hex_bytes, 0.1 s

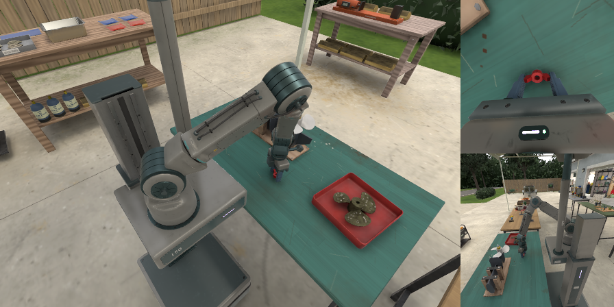R 191 813 676, 1 100 0, 29 0 -96, 49. Base. Camera 1590, -1 71 71, 100 1 0

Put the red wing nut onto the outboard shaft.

7FC7F579A800800800992800800800
